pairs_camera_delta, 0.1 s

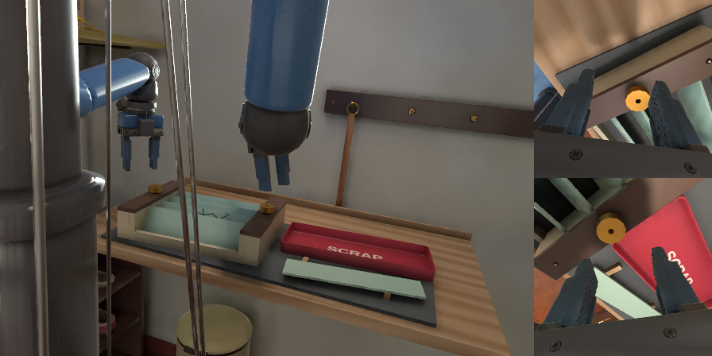R 17 10 887, 11 98 17, 65 -20 73, 54. L -307 -33 968, -10 96 26, 81 -8 58, 54. Base. Camera 390, 9 -96 -26

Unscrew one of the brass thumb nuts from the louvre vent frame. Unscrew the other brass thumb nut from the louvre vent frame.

R: position x=-3 y=+7 z=+4 rotation rx=+2.5 ry=+13.8 rz=+7.7 grip=-5 | L: position x=+19 y=+7 z=-2 rotation rx=-1.7 ry=+17.8 rz=+4.8 grip=-6
